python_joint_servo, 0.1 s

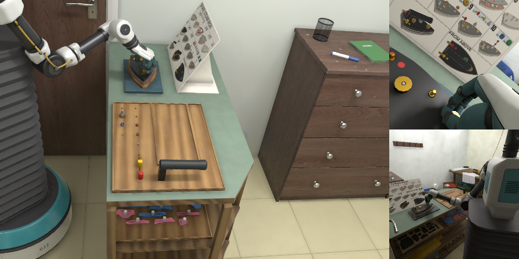R joints 22 2 86 -20 -77 36, 552 -304 70, 1 1 -100, 80 -60 0, 0, tips 28 47 119, 23 55 124, 6 61 125, -10 43 56, -22 42 51. Torso joints 405. Base. Camera -530 -1423 979, 64 47 -61, 67 -73 13
arm.servo_j([0.388, 0.034, 1.504, -0.341, -1.341, 0.628])
arm.gripper.move(0.000)
arm.move_thumb(0.028, 0.047, 0.119)
arm.move_index(0.023, 0.055, 0.124)
arm.move_middle(0.006, 0.061, 0.125)
arm.move_ring(-0.010, 0.043, 0.056)
arm.move_little(-0.022, 0.042, 0.051)
torso.move(0.405)
base.move(0.000, 0.000, 0.000)

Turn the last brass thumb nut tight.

arm.servo_j([0.382, 0.033, 1.515, -0.342, -1.351, 0.627])
arm.move_thumb(0.022, 0.053, 0.117)
arm.move_index(0.022, 0.046, 0.120)
arm.move_middle(0.005, 0.048, 0.119)
arm.move_ring(-0.010, 0.044, 0.056)
